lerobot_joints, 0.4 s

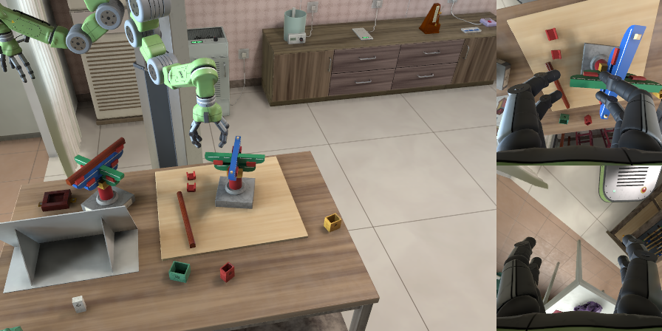R joints 47 -37 79 76 105 165 -33, 299 -437 1016, 0 0 -100, 0 100 0, 126, tips 18 -74 147, 18 74 147, -18 74 147, -18 -74 147. L joints 73 -36 83 71 113 156 -13, 181 524 1022, 0 3 -100, -60 80 2, 58, tips 18 37 146, 18 -36 147, -18 -36 146, -18 36 147. Torso joints 804. Base. Camera 1083 1368 1937, -61 -46 -64, -60 80 0
{"right_j1.pos": 47.5, "right_j2.pos": -37.0, "right_j3.pos": 79.0, "right_j4.pos": 76.3, "right_j5.pos": 104.7, "right_j6.pos": 165.0, "right_j7.pos": -32.8, "right_grip.pos": 100, "right_thumb_x.pos": 18.4, "right_thumb_y.pos": -73.8, "right_thumb_z.pos": 146.7, "right_index_x.pos": 18.4, "right_index_y.pos": 73.7, "right_index_z.pos": 146.7, "right_middle_x.pos": -18.4, "right_middle_y.pos": 73.7, "right_middle_z.pos": 146.7, "right_ring_x.pos": -18.4, "right_ring_y.pos": -73.7, "right_ring_z.pos": 146.7, "left_j1.pos": 72.6, "left_j2.pos": -36.4, "left_j3.pos": 82.8, "left_j4.pos": 71.0, "left_j5.pos": 112.8, "left_j6.pos": 155.7, "left_j7.pos": -12.8, "left_grip.pos": 46, "left_thumb_x.pos": 18.4, "left_thumb_y.pos": 37.3, "left_thumb_z.pos": 146.2, "left_index_x.pos": 18.4, "left_index_y.pos": -36.5, "left_index_z.pos": 146.6, "left_middle_x.pos": -18.4, "left_middle_y.pos": -36.3, "left_middle_z.pos": 146.0, "left_ring_x.pos": -18.4, "left_ring_y.pos": 36.3, "left_ring_z.pos": 146.6, "t1.pos": 803.8, "forward.pos": 0.0, "left.pos": 0.0, "turn_left.pos": 0.0}

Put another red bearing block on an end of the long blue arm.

{"right_j1.pos": 47.5, "right_j2.pos": -39.1, "right_j3.pos": 83.7, "right_j4.pos": 73.6, "right_j5.pos": 105.0, "right_j6.pos": 164.7, "right_j7.pos": -32.5, "right_grip.pos": 100, "right_thumb_x.pos": 18.4, "right_thumb_y.pos": -73.8, "right_thumb_z.pos": 146.7, "right_index_x.pos": 18.4, "right_index_y.pos": 73.6, "right_index_z.pos": 146.7, "right_middle_x.pos": -18.4, "right_middle_y.pos": 73.6, "right_middle_z.pos": 146.7, "right_ring_x.pos": -18.4, "right_ring_y.pos": -73.6, "right_ring_z.pos": 146.7, "left_j1.pos": 63.3, "left_j2.pos": -47.7, "left_j3.pos": 77.5, "left_j4.pos": 82.6, "left_j5.pos": 120.3, "left_j6.pos": 147.3, "left_j7.pos": 6.9, "left_grip.pos": 47, "left_thumb_x.pos": 18.4, "left_thumb_y.pos": 38.0, "left_thumb_z.pos": 146.2, "left_index_x.pos": 18.4, "left_index_y.pos": -37.7, "left_index_z.pos": 146.9, "left_middle_x.pos": -18.4, "left_middle_y.pos": -38.3, "left_middle_z.pos": 147.0, "left_ring_x.pos": -18.4, "left_ring_y.pos": 37.4, "left_ring_z.pos": 146.5, "t1.pos": 794.0, "forward.pos": 0.0, "left.pos": 0.0, "turn_left.pos": 0.0}
